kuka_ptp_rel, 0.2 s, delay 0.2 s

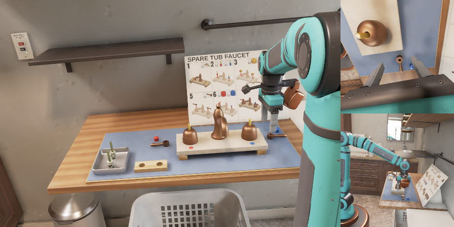R joints 15 -1 114 0 67 79, 598 -146 839, 0 1 -100, 100 -7 0, 74. Camera -289 292 1364, 90 -9 -44, -14 -99 -9

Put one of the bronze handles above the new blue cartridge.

PTP_REL {A1 0.09, A2 0.15, A3 -0.10, A4 0.11, A5 0.11, A6 0.31}
